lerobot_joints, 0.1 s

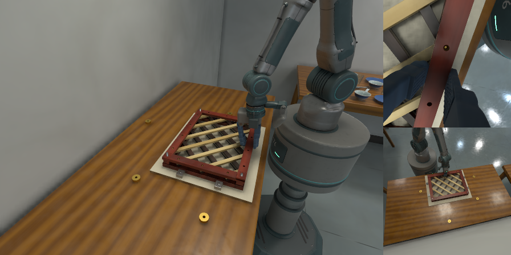R joints -16 18 142 10 27 -61, 316 103 67, -13 5 -99, -91 39 14, 29. Torso joints 202. Base. Camera 585 742 576, -3 -83 -56, -100 3 2
{"j1.pos": -15.9, "j2.pos": 18.0, "j3.pos": 141.9, "j4.pos": 10.3, "j5.pos": 26.8, "j6.pos": -60.6, "grip.pos": 32, "t1.pos": 202.1, "forward.pos": 0.0, "left.pos": 0.0, "turn_left.pos": 0.0}

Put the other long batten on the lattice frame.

{"j1.pos": -15.8, "j2.pos": 18.4, "j3.pos": 141.9, "j4.pos": 10.5, "j5.pos": 26.4, "j6.pos": -61.0, "grip.pos": 22, "t1.pos": 202.1, "forward.pos": -0.1, "left.pos": -0.2, "turn_left.pos": 0.0}
